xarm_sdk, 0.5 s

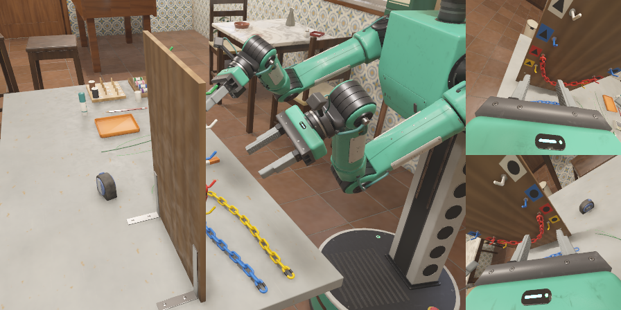R 774 93 310, 76 39 -52, 20 -90 -38, 55. L 702 372 310, 85 1 -52, 20 -93 30, 55. Base. Camera 900 1014 713, -19 -84 -51, -98 20 4
right.set_servo_cartesian([774.2, 93.0, 310.2, -143.7, -49.9, -17.1])
right.set_gripper_position(426)
left.set_servo_cartesian([702.1, 371.8, 310.0, 149.8, -52.8, 36.9])
left.set_gripper_position(426)
base.move(0.0, 0.0, 0.0)

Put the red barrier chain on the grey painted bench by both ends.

right.set_servo_cartesian([793.6, 105.5, 300.9, -143.7, -49.9, -17.1])
left.set_servo_cartesian([726.3, 375.2, 300.9, 149.9, -52.7, 37.7])
base.move(0.1, 0.0, 0.0)
